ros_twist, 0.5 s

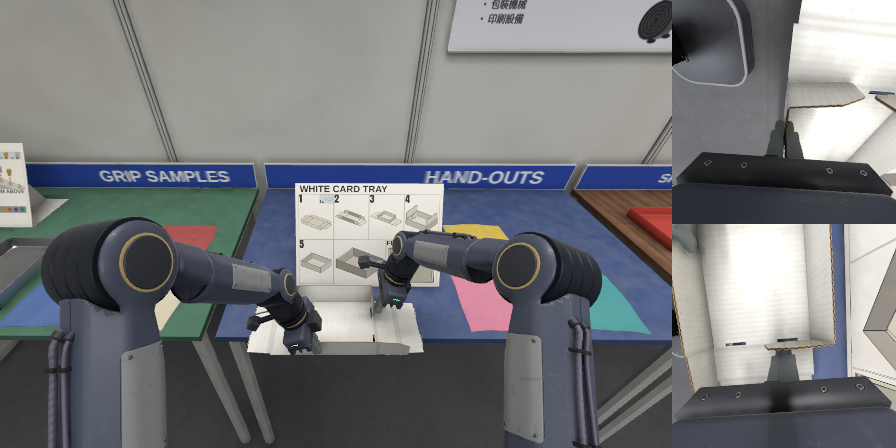R 585 -111 832, 0 26 -97, 100 0 0, 0. L 470 46 834, 0 -34 -94, 100 0 0, 2. Base. Camera 61 0 1510, 80 0 -61, 0 -100 0

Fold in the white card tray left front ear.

right_twist: {linear: {x: -0.003, y: 0.026, z: -0.001}, angular: {x: 0.00, y: 0.00, z: 0.00}}
right_gripper: {position: 0.000}
left_twist: {linear: {x: 0.000, y: 0.000, z: 0.000}, angular: {x: 0.00, y: 0.00, z: 0.00}}
left_gripper: {position: 0.000}
cmd_vel: {linear: {x: 0.000, y: 0.000}, angular: {z: 0.000}}
